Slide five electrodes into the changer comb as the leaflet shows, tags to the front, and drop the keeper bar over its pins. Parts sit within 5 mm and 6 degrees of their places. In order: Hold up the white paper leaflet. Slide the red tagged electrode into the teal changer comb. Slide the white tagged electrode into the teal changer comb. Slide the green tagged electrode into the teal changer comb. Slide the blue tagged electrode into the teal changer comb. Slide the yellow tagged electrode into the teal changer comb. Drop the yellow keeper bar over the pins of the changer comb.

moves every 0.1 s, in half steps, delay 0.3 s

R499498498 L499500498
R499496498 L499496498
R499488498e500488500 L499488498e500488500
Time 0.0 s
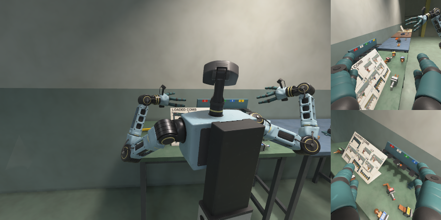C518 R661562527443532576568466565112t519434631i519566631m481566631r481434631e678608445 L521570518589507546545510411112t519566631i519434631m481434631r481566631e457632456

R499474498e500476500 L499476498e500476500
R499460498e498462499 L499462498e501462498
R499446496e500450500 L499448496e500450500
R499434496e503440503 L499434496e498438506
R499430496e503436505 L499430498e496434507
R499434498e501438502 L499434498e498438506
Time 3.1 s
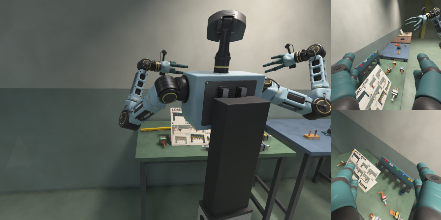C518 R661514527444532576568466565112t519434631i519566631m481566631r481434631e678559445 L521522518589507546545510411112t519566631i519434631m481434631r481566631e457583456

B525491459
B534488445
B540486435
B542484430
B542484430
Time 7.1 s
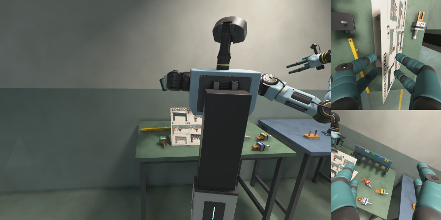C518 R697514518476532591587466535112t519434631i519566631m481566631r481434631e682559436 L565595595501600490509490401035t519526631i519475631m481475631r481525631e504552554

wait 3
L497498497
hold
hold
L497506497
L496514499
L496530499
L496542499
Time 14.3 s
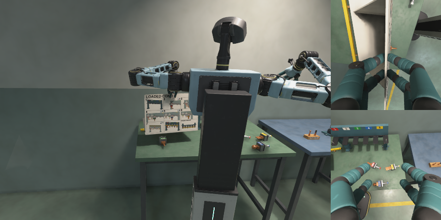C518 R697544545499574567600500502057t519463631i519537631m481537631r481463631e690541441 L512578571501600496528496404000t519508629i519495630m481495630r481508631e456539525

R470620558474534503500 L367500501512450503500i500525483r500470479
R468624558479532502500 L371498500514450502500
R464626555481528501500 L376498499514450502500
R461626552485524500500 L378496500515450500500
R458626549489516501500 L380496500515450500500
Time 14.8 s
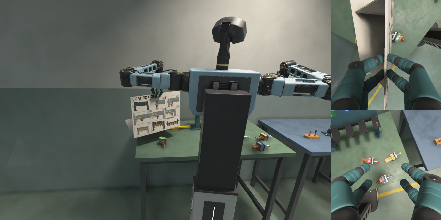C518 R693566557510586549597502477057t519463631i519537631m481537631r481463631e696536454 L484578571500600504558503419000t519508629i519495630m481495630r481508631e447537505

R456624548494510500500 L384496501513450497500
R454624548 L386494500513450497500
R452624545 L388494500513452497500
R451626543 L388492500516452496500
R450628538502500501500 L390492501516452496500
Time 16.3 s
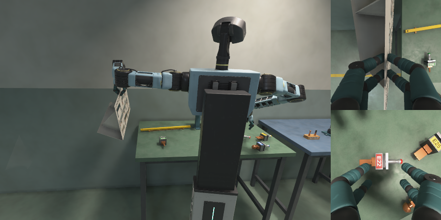C518 R665642582515591539593500464057t519463631i519537631m481537631r481463631e693554502 L415576574495595529599502510000t519508629i519495630m481495630r481508631e445534486

R498510499 L419482501512470493500
L440484500
R502500499 L465488499
L485492500
hold
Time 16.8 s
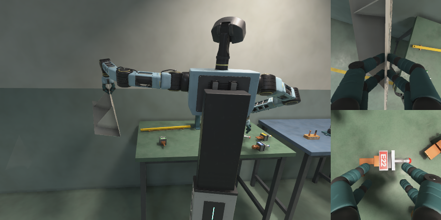C518 R662649583515591539593500464057t519463631i519537631m481537631r481463631e689559506 L395573575494593536593492536000t519508629i519495630m481495630r481508631e445535494

hold
Lm500525484r500469479
hold
hold
hold
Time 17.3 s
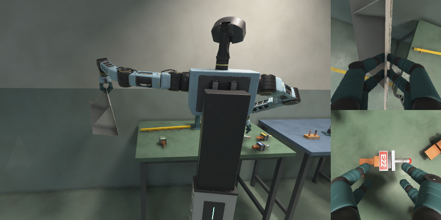C518 R662649583515591539593500464057t519463631i519537631m481537631r481463631e689559507 L392572575493593537592492538000t519508629i519495630m481495630r481508631e446535498

R503500497
L507494496
R505500495
hold
hold
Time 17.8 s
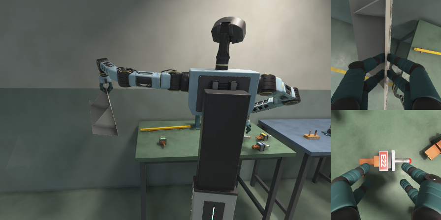C518 R662649583515591539593500464057t519463631i519537631m481537631r481463631e689559507 L392572575493593537592492538000t519508629i519495630m481495630r481508631e446535498

L503496497502500501500
hold
hold
R502504501
R503510503
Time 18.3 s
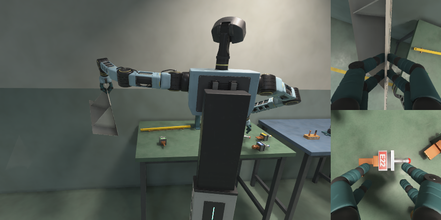C518 R663649583515591539593500464057t519463631i519537631m481537631r481463631e689559506 L392572575493593537592492538000t519508629i519495630m481495630r481508631e446535497

R506524508
R511536513
R512546518
R512548518
R510546517 Li500524485r500469478
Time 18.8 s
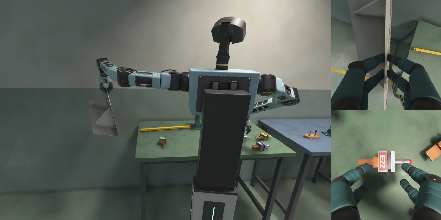C518 R663651584516591539593500464057t519463631i519537631m481537631r481463631e688560507 L392572575493593537592492538000t519508629i519495630m481495630r481508631e446535497

R509540513
R508532510
R504522507
R505514504
hold
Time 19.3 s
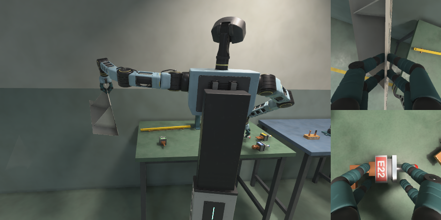C518 R665661588515591539593500464057t519463631i519537631m481537631r481463631e684565511 L392572575493593537592492538000t519508629i519495630m481495630r481508631e446535497

R502502499
hold
hold
Rt500505500i500495500m500495500r500505500
hold
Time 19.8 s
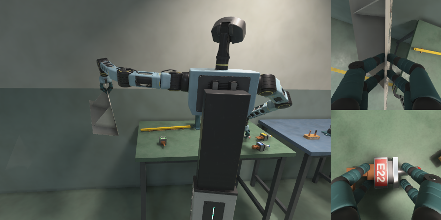C518 R665663589515591539593500464057t519463631i519537631m481537631r481463631e682566512 L392572575493593537592492538000t519508629i519495630m481495630r481508631e446535497

Rt500505500i500495500m500495500r500505500
Rt500505500i500495500m500495500r500505500
Rt500505500i500495500m500495500r500505500
Rt500505500i500495500m500495500r500505500
Rt500505500i500495500m500495500r500505500
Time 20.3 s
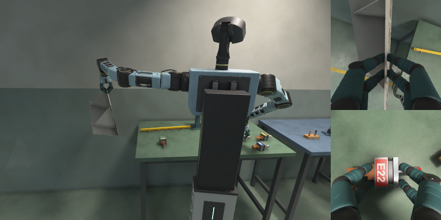C518 R665663589515591539593500464048t519468631i519532631m481532631r481467631e682566512 L392572575493593537592492538000t519508629i519495630m481495630r481508631e446535497

Rt500505500i500495500m500499500r500505500
Rt500499500i500500499r500505500
Rt500508498i500487497m500487497r500512497
Rt500521493i500468488m500467488r500530488
Rt500532485i500453474m500453474r500544474
R503496497t500532485i500452472m500452472r500546472
R501490496t500532485i500453472
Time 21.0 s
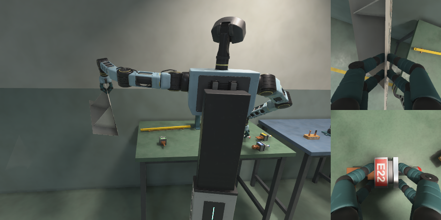C518 R665663589515591539593500464038t519474631i519528631m481528631r481474631e682566512 L392572575493593537592492538000t519508629i519495630m481495630r481508631e446535497

R501478496
R501456496 Lm500524485r500468477
R501432498501502504500
R498406493499508512500
R495400488496518524500
R488410482491532541500
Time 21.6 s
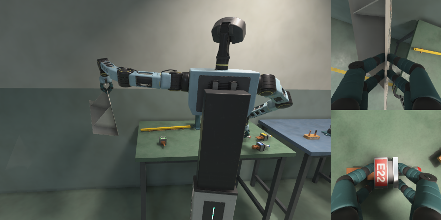C518 R665662589516591539593499464035t519475630i519526631m481526631r481475631e683566512 L392572575493593537592492538000t519508629i519495630m481495630r481508631e446535497

R482430476485544556500 L501496496
R476446475480552565500
R470456473477556568500
R467462476475556570500e509490490
R461466477475556570500
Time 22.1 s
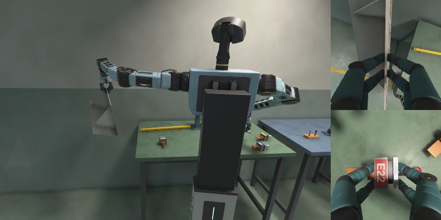C518 R664647587504595532586514450035t519475630i519526631m481526631r481475631e689558507 L392572575493593537592492538000t519508629i519495630m481495630r481507630e446535497

R460466481474554572500
R455468482474554572500
R454470485474554572500
R452472487472554571500
R451474491472554571500
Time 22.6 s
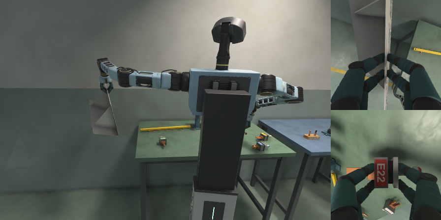C518 R656641582469593520548534419035t519475630i519526631m481526631r481475631e692556503 L392572575493593537592492538000t519508629i519495630m481495630r481507630e446535497

R448474492472552573500
R447474496470552573500
R446474500469552575500
R444476501467550574500
R443476505467550574500
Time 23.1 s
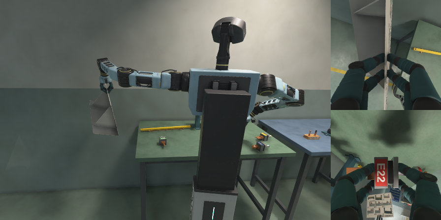C518 R645637579435573521499527404035t519475630i519526631m481526631r481475631e692560500 L392572575493593537592492538000t519508629i519495630m481495630r481507630e446535497

R442478507467548574500
R442478509467548574500
R443480511465546573500
R442480513465546575500
R444480516463544575500
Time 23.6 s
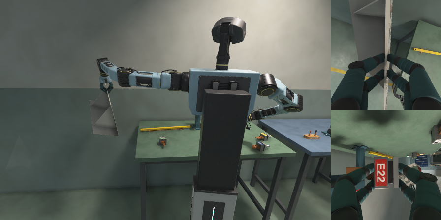C518 R633633581416542534460494409035t519475630i519526631m481526631r481475631e689568497 L392572575493593537592492538000t519508629i519495630m481495630r481507630e446535497

R443480518463544575500
R444482522461544574500
R442482523461542574500
R443484526459540574500
R443484528457538575500
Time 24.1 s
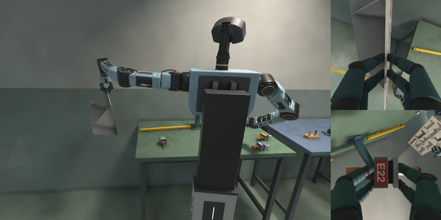C518 R621630584417511555448449432035t519475630i519526631m481526631r481475631e683579494 L392572575493593537592492538000t519508629i519495630m481495630r481507630e446535497

R441486534453538574500
R442486538451534572500
R443486540453528564500
R451488543456522554500 Li500523486m500524486r500468476
R463488538465514538500
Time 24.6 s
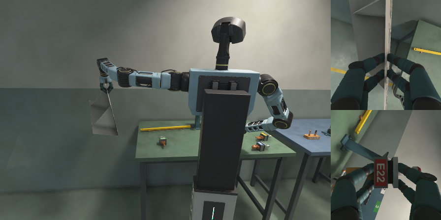C518 R610628591435494576468411466035t519475630i519526631m481526631r481475631e673591489 L392572575493593537592492538000t519508629i519495630m481495630r481507630e446535497

R475488531475506524500
R487488517486502513500
R496488507
hold
hold
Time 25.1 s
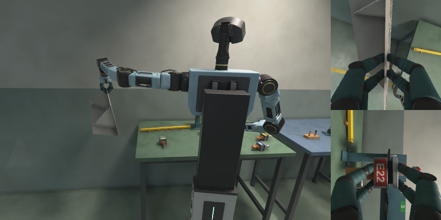C518 R601628600449499586497400497035t519475630i519525631m481525631r481475631e662598490 L392572575493593537592492538000t519508629i519495630m481495630r481507630e446535497

hold
R501492502
R502492509
R501492521503498503500
R500490531
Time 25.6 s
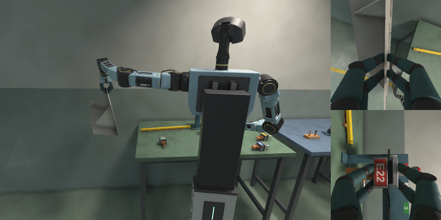C518 R600627601449501586500400501035t519475630i519525631m481525631r481475631e662598490 L392572575493593537592492538000t519508629i519495630m481494630r481507630e446535497

R498490537
R498490539
R497492534
R500492531
R499492527
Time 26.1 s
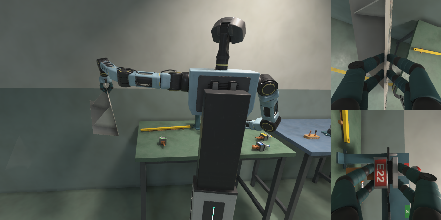C518 R600627607448499586501400500035t519475630i519525631m481525631r481474631e661597496 L392572575493593537592492538000t519508629i519495630m481494630r481507630e446535497

R500492523
R500492516
R500494508
Rt500531486r500546472
hold
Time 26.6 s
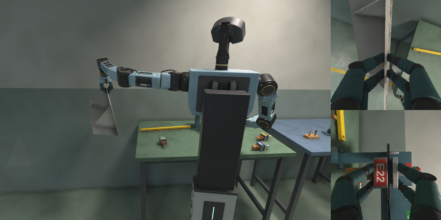C518 R599627614448499586501400500035t519474630i519525631m481525631r481474631e658595503 L392572575493593537592492538000t519508629i519495630m481494630r481507630e445535497

hold
R501492502
R499492510
R499492525
R498492539
R496494553
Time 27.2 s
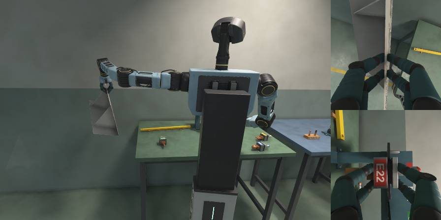C518 R599627615448500586500400500035t519474630i519525631m481525631r481474631e657595504 L392572575493593537592492538000t519508629i519495630m481494630r481507630e446535497

R494494559
R495492555
R496492545
R497494532
R498496524
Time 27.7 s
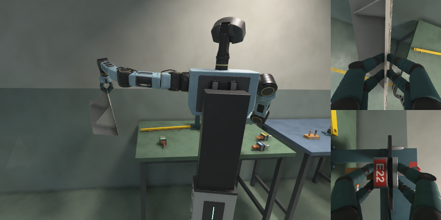C518 R598627625448499586501400499035t519474630i519525631m481525631r481474631e653592513 L392572575493593537592492538000t519508629i519495630m481494630r481507630e446535497

R498496514
R500498508
hold
hold
hold
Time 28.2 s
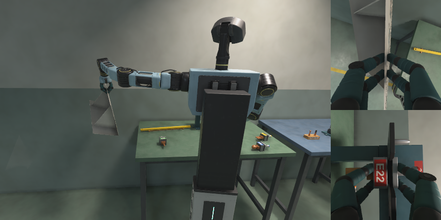C518 R597627631448499586501400499035t519474630i519525631m481525631r481474631e646588520 L392572575493593537592492538000t519508629i519495630m481494630r481507630e445535497

hold
hold
hold
R500502500t500517495i500474490m500474490r500527490
Rt499500500i500499500m500500501r500499500
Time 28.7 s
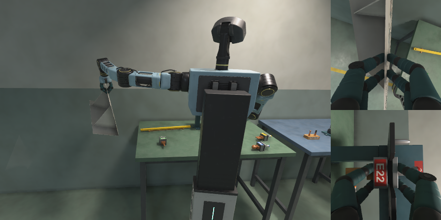C518 R597627631448499586501400499035t519474630i519525631m481525631r481474631e645588521 L392572575493593537592492538000t519508629i519495630m481494630r481507630e446535497

R501502498t500498500i500502500m500502500r500498500
R499502496t500496500i500504500m500504500r500496500
R500502494t500491500i500510500m500511499r500491500
R500502492t500489500i500512499m500511499r500489500
R501502488t500488501i500508500m500508500r500488500
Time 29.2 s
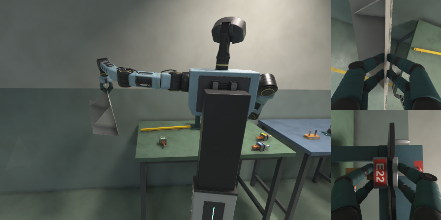C518 R597627631448499586501400499039t519472630i519527631m481527632r481472631e645588521 L392572575493593537592492538000t519508629i519495630m481494630r481507630e446535498

R501504482t500491501m500503500r500489500
R505504460t500499501r500491500
R506506433t500503500
R512506404499498498500i500499500r500497501e568530419
R511506385496494493500t500503500r500502501
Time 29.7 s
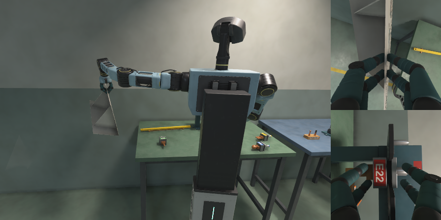C518 R597627630448499586501400499063t519459631i519538631m481537631r481462631e646589520 L392572575493593537592492538000t519508629i519495630m481494630r481507630e446535497

R501512368489486472500r500505500
R485522359478476451500r500505500
R473530349470470429500
R466536344465466416500r500502500
R470538338463464407500
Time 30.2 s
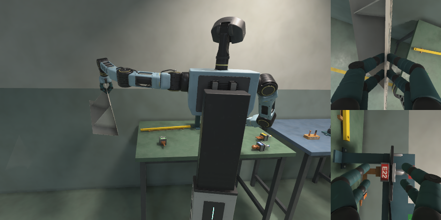C518 R598629611446506584493400503058t519463631i519537631m481537631r481460631e659594505 L392572575493593537592492538000t519508629i519495630m481494630r481507630e445535497

R474538335462466405500
R483536334462468405500
R492536332461472406500
R498534332460472410500
R502536335462472413500
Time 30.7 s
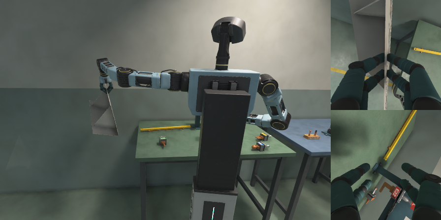C518 R591637580448557564437424516057t519463631i519537631m481537631r481463631e672591490 L392572575493593537592492538000t519508629i519495630m481494630r481507630e446535498

R504534350464468418500
R507532369471466424500
R505528404478470442500
R503526435486476461500
R502518463491484479500
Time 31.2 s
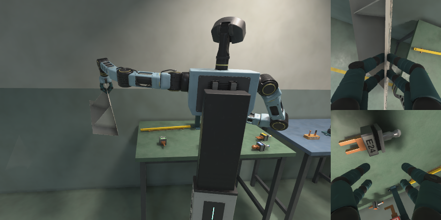C518 R591644548483590539403477512057t519463631i519537631m481537631r481463631e670592491 L392572575493593537592492538000t519508629i519495630m481494630r481507630e446535498

hold
hold
hold
hold
R501508498500502500500
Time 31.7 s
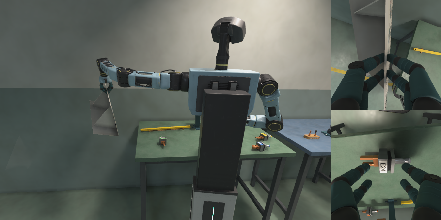C518 R592648537499595531400499499057t519463631i519537631m481537631r481463631e665595494 L392572575493593537592492538000t519508629i519495630m481494630r481507630e446535497

R500516500 Lr500468475
R499530502502504501500
R498540506
R499546510
R499546512
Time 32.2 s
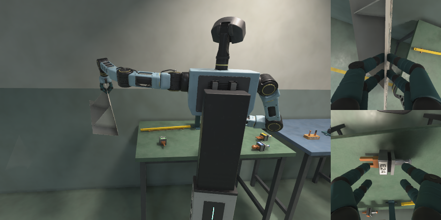C518 R592650537500595530400500500057t519463631i519537631m481537631r481463631e664596494 L392572575493593537592492538000t519508629i519495630m481494630r481507630e446535497

R501544511500500500500
R504538509
R502530507
R503520505
hold
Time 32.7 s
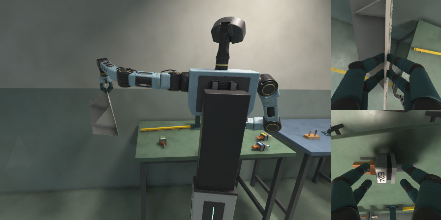C518 R591659540500595531400500501057t519463631i519537631m481537631r481463631e662597493 L392572575493593537592492538000t519508629i519495630m481494630r481507630e446535497

hold
hold
hold
Rt500505500i500495500m500495500r500505500
hold
Ri500495500m500495500r500505500
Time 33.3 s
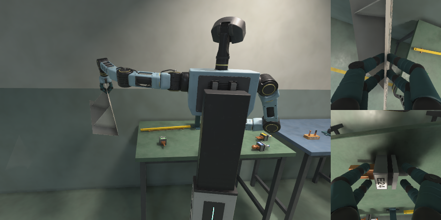C518 R591662541500595531400500501057t519463631i519537631m481537631r481463631e661597494 L392572575493593537592492538000t519508629i519495630m481494630r481507630e446535497

Rt500505500i500495500m500495500r500505500
Rt499505500i500495500m500495500r500505500
Rt499505500i500495500m500495500r500505500
Rt499505500i500495500m500495500r500505500
Rt500505500i500495500m500495500r500505500
